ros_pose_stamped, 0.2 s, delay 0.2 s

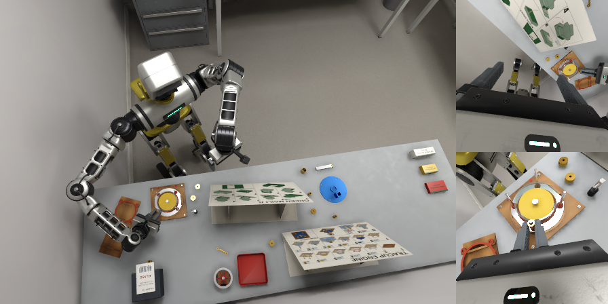R 373 -327 58, -35 62 -70, 87 49 0, 12. L 449 18 363, 0 0 -100, 0 -100 0, 110. Base. Camera 717 -204 1329, -27 24 -93, 63 78 2
right_pose: {position: {x: 0.3732, y: -0.3272, z: 0.0584}, orientation: {x: -0.467, y: -0.795, z: -0.195, w: 0.334}}
right_gripper: {position: 0.0122}
left_pose: {position: {x: 0.4491, y: 0.0180, z: 0.3627}, orientation: {x: 1.000, y: 0.000, z: 0.000, w: 0.000}}
left_gripper: {position: 0.1100}
base: {forward: 0.0000, left: 0.0000, turn_left: 0.000}

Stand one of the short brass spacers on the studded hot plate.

right_pose: {position: {x: 0.3740, y: -0.3272, z: 0.0486}, orientation: {x: -0.467, y: -0.795, z: -0.195, w: 0.334}}
right_gripper: {position: 0.0004}
left_pose: {position: {x: 0.4490, y: 0.0180, z: 0.3627}, orientation: {x: 1.000, y: 0.000, z: 0.000, w: 0.000}}
